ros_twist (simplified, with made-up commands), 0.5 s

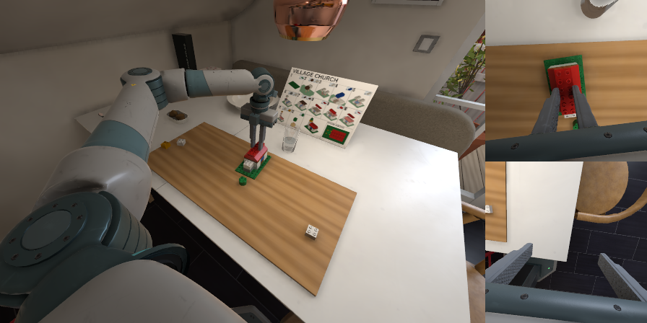R 420 -310 331, 0 0 -100, 0 -100 0, 128. L 623 378 102, 0 0 -100, 12 -99 0, 25. Base. Head 38 43. Camera 119 51 575, 57 45 -69, 62 -78 0

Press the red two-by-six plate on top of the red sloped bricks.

right_twist: {linear: {x: -0.002, y: -0.002, z: 0.000}, angular: {x: 0.00, y: 0.00, z: 0.00}}
right_gripper: {position: 0.128}
left_twist: {linear: {x: -0.002, y: -0.002, z: -0.054}, angular: {x: 0.00, y: 0.00, z: 0.00}}
left_gripper: {position: 0.000}
cmd_vel: {linear: {x: 0.000, y: 0.000}, angular: {z: 0.002}}
head: {pan: 0.00, tilt: 0.00}
